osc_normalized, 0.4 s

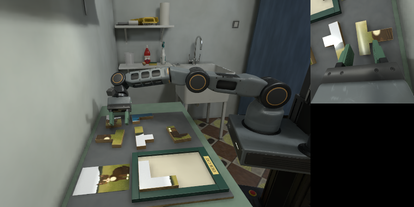R 673 189 71, -17 66 -73, 97 25 0, 51. Camera 398 766 417, 19 -90 -39, -98 -20 -1

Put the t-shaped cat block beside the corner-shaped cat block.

[-0.009, 0.057, -0.079, 0.015, 0.000, 0.000, -0.09]
